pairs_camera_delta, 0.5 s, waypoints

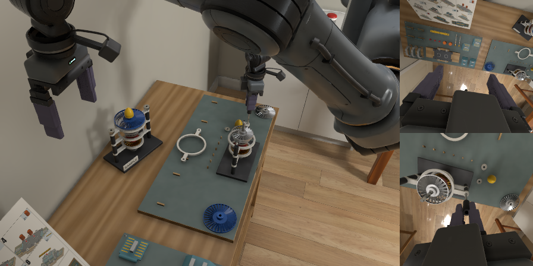R 180 -101 1334, -3 73 68, -10 -68 73, 14. L -221 -37 646, -3 73 68, 32 -64 70, 94. Base. Camera 1042, 3 -73 -68

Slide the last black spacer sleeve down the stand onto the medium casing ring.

R: position x=-1 y=+13 z=+12 rotation rx=-0.4 ry=+0.1 rz=-0.1 grip=-14 | L: position x=+0 y=+0 z=+0 | base forward=+0 left=+0 turn_left=+0.0
